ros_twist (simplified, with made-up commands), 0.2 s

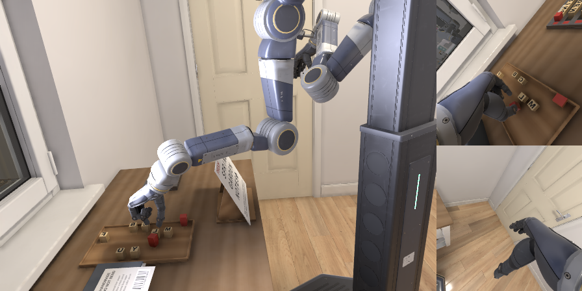R 422 -165 335, 0 0 -100, 100 0 0, 96, tips 15 -12 123, 21 106 124, 4 106 125, -13 107 122, -28 104 102. L 184 588 72, 1 0 -100, -76 -65 -1, 13, tips 15 -27 124, 16 -66 126, 7 -43 74, -10 -40 66, -21 -39 60. Base. Camera -587 724 550, 85 -40 -34, -46 -88 -10

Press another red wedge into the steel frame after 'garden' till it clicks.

right_twist: {linear: {x: 0.000, y: 0.000, z: 0.000}, angular: {x: 0.00, y: 0.00, z: 0.00}}
right_gripper: {position: 0.096}
right_thumb: {thumb_x: 0.000, thumb_y: 0.000, thumb_z: 0.000}
right_index: {index_x: 0.000, index_y: 0.000, index_z: 0.000}
right_middle: {middle_x: 0.000, middle_y: 0.000, middle_z: 0.000}
right_ring: {ring_x: 0.000, ring_y: 0.000, ring_z: 0.000}
right_little: {little_x: 0.000, little_y: 0.000, little_z: 0.000}
left_twist: {linear: {x: -0.062, y: 0.017, z: -0.050}, angular: {x: 0.01, y: 0.00, z: -0.06}}
left_gripper: {position: 0.012}
left_thumb: {thumb_x: 0.000, thumb_y: 0.000, thumb_z: 0.000}
left_index: {index_x: 0.000, index_y: 0.000, index_z: 0.000}
left_middle: {middle_x: 0.000, middle_y: 0.000, middle_z: 0.000}
left_ring: {ring_x: 0.000, ring_y: 0.000, ring_z: 0.000}
left_little: {little_x: 0.000, little_y: 0.000, little_z: 0.000}
cmd_vel: {linear: {x: 0.000, y: 0.000}, angular: {z: 0.00}}
